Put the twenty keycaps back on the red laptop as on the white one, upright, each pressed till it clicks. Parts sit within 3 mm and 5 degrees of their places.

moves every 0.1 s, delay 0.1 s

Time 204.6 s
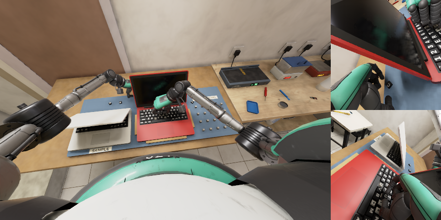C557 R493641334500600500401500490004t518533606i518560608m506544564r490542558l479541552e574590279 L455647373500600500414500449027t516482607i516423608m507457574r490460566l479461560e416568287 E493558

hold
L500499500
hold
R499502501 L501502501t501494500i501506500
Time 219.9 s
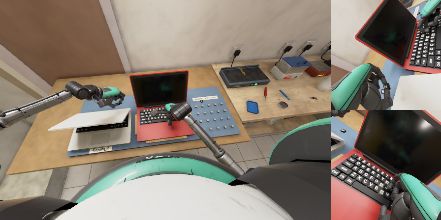C557 R503643327489599488488511599027t516518606i516578610m506543574r490540566l478540559e567602245 L437629344500600500441500419005t518468607i519440609m506456565r490458557l478459552e380555256 E493558

R538484516502474497500i501497497 L544484487500486500500
R544489519503469496500 L547491492500486500500
R546494520504467497500 L547498495500485500500
R545498521505467497500 L546506495500485500500
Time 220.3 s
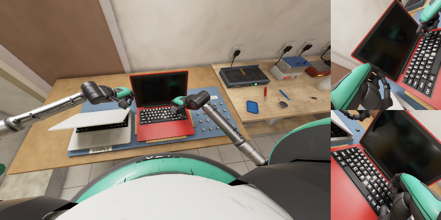C557 R519636334500599489451509587027t516518606i516576608m506543574r490540566l478540559e582596253 L456622338500600500460500408005t518468607i519440609m506456565r490458557l478459552e382559258 E493558

R545500521505467498500 L545513493500485500500
R544501521505467499500 L544517492500486500500e532529518
R544502523505467500500 L543519492500486500500
R542505526506467500500 L542520492500486500500
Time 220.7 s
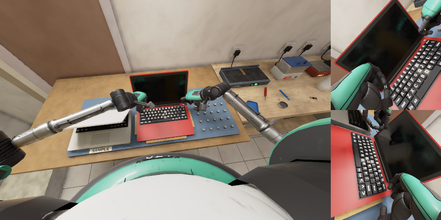C557 R538636343506600498418506556027t516518606i516576608m506543574r490540566l478540559e598585260 L474628335500600500479500402005t518468607i519440609m506456565r490458557l478459552e394570265 E493558

R539508530506467500500 L542521491500485500500
R535512531505469501500 L540521491501486500500
R530515531505470502500 L538520491501487500500
R525517527504474502500 L533518492501489500500e536516505
